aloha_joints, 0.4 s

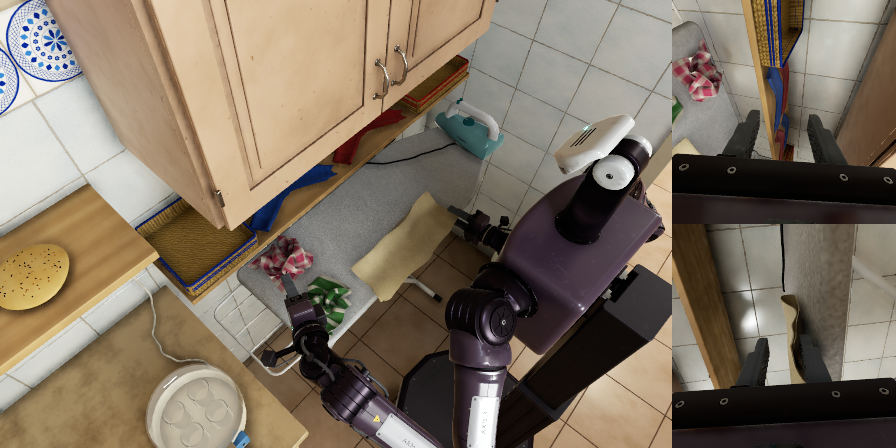R joints -26 41 -41 102 49 12 122, 413 -227 914, 99 9 -8, -8 0 -100, 32. L joints -47 36 75 132 -54 17 -22, 399 419 1243, 91 -33 -26, 24 -9 97, 51. Torso joints 844. Base. Camera -28 653 2140, 44 -38 -81, -67 -74 -2
[-0.821, 0.622, 1.317, 2.302, -0.950, 0.296, -0.392, 0.46, -0.452, 0.710, -0.714, 1.779, 0.849, 0.201, 2.125, 0.29, 0.844, 0.000, 0.000, 0.000]

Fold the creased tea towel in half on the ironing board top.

[-0.821, 0.622, 1.317, 2.302, -0.950, 0.296, -0.392, 0.46, -0.482, 0.710, -0.717, 1.775, 0.868, 0.228, 2.129, 0.36, 0.844, 0.000, 0.000, 0.000]
